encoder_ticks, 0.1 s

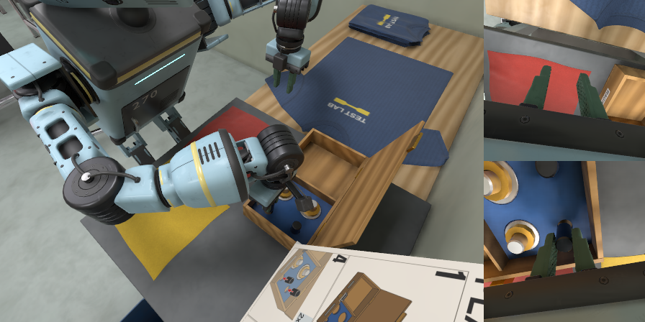R joints 121 14 -84 71 88 -96 58, 597 -67 914, 0 0 -100, -2 -100 0, 21. L joints 147 54 -99 121 -71 93 -24, 421 235 996, 0 0 -100, 100 -1 0, 36. Torso joints 357. Base. Camera 718 -310 1464, -38 44 -81, 77 63 -2
3420,2213,1096,2858,3047,959,2705,21,3715,2661,922,3427,1241,3104,1771,36,357,0,0,2048

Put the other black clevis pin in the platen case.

3415,2216,1095,2861,3044,963,2704,0,3715,2662,922,3427,1241,3104,1771,36,357,0,0,2048
